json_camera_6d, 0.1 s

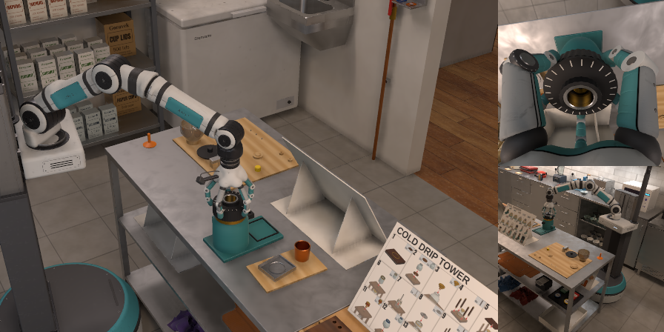R -58 119 2025, -1 84 54, 46 -48 75, 106, tips 0 -62 147, 58 -19 146, 35 49 147, -35 49 146, -58 -19 146. Base. Camera 2146, 1 -84 -54
{"arm": {"position": [-0.058, 0.119, 2.025], "rotation": [-0.886, -0.258, 0.385, 0.464, -0.479, 0.745], "gripper": 0.106, "thumb": [0.000, -0.062, 0.147], "index": [0.058, -0.019, 0.146], "middle": [0.035, 0.049, 0.147], "ring": [-0.035, 0.049, 0.146], "little": [-0.058, -0.019, 0.146]}, "base": [0.000, 0.000, 0.000]}

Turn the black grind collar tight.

{"arm": {"position": [-0.059, 0.119, 2.024], "rotation": [-0.593, -0.441, 0.673, 0.805, -0.317, 0.501], "gripper": 0.091, "thumb": [0.000, -0.052, 0.146], "index": [0.038, -0.013, 0.144], "middle": [0.024, 0.033, 0.144], "ring": [-0.024, 0.032, 0.144], "little": [-0.039, -0.013, 0.144]}, "base": [0.000, 0.000, 0.000]}
